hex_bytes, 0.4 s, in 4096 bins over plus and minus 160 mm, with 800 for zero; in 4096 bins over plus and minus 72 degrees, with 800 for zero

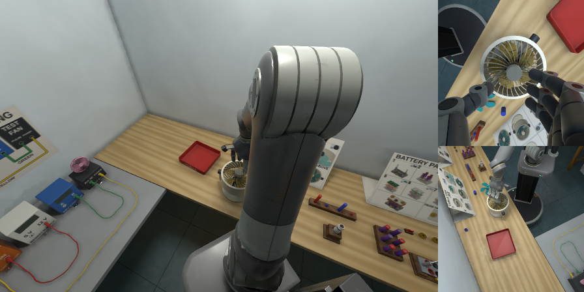R 108 641 502, -1 100 5, -17 -5 98, 58, tips 0 -42 176, 30 39 178, 0 39 178, -30 40 178. Base. Head -27 46. Camera 891, 0 72 70, 100 0 0

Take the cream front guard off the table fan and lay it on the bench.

85F897A678008008009D9800800800800800800800800800800800800800800800800800
